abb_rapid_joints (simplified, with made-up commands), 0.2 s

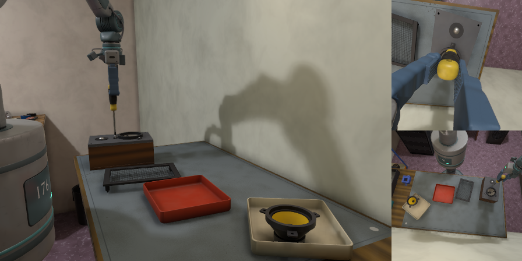R joints -65 36 92 0 52 61, 282 536 1062, 0 0 -100, -6 100 0, 29. Torso joints 280. Base. Camera 365 -644 1140, 18 96 -19, 98 -19 -2
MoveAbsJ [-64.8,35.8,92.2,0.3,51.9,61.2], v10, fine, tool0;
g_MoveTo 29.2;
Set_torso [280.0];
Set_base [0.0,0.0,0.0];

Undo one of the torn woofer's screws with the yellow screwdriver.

MoveAbsJ [-65.0,35.9,92.3,0.3,51.9,52.5], v20, fine, tool0;
g_MoveTo 0.0;
Set_base [0.0,0.1,0.0];
